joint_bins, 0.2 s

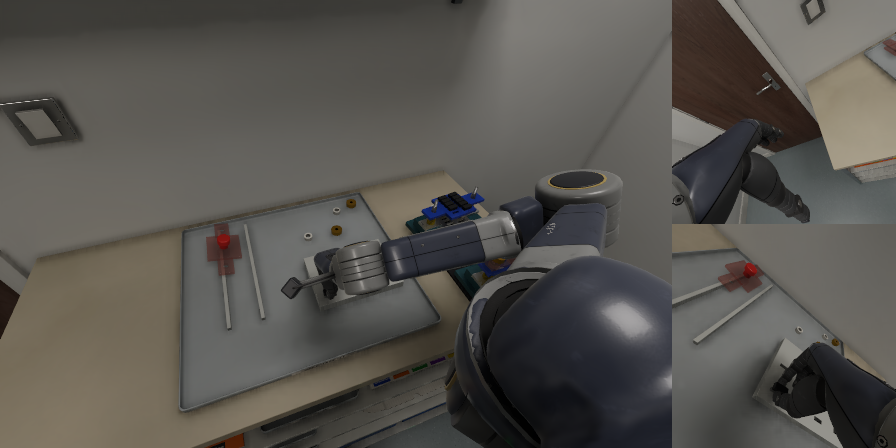R joints 68 82 -115 124 30 -68 87, 419 -245 47, 0 0 -100, 97 -24 0, 0, tips 15 36 125, 16 58 126, 7 43 74, -10 40 66, -22 40 59. L joints 94 89 -44 98 93 -99 4, 368 451 346, 0 0 -100, -100 0 0, 96, tips 15 12 123, 21 -106 124, 4 -106 125, -13 -107 122, -28 -104 102. Torso joints 601. Base. Head -34 44. Camera 100 -46 606, 59 -41 -70, -57 -83 0

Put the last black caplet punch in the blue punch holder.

129 133 135 132 136 125 125 1 128 132 127 129 124 127 129 128 126 128 128 127 129 128 127 128 128 128 128 128 128 128 255 128 128 128 128 128 128 128 128 128 128 128 128 128 128 128 128 128 128 128 128 128
